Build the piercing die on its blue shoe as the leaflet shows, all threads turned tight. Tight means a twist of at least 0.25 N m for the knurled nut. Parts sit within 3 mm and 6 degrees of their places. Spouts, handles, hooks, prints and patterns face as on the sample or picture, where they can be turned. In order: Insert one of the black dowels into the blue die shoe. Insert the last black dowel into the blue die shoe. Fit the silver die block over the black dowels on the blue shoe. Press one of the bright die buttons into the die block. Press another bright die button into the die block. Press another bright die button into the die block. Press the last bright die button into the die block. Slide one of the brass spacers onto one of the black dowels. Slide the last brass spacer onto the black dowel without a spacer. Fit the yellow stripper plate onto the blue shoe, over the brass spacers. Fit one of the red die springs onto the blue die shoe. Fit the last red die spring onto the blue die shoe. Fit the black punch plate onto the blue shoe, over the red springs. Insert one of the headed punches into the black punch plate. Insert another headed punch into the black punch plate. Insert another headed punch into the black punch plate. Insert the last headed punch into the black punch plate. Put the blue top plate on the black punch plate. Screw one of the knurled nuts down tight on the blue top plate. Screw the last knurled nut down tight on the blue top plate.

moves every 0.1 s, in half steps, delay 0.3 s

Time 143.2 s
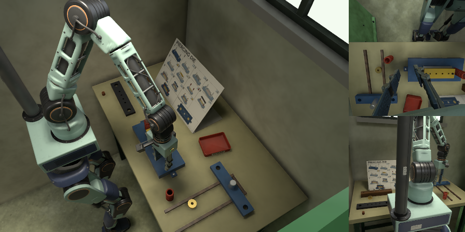C553 R494733366499600501433499574046e451604410

R510534465
R505528482
R502520494
R501512498
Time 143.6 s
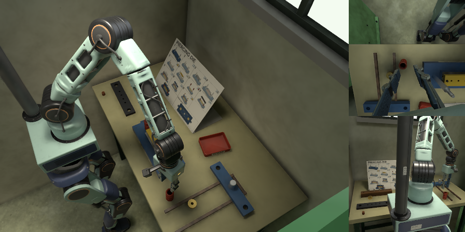C553 R499742351499600500433499574046e463612402

R500508500
hold
hold
hold
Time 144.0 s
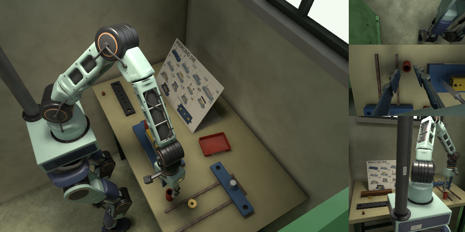C553 R499746350499600500433500574046e464614401

R500514500
R500528500
R500532500
R502530501
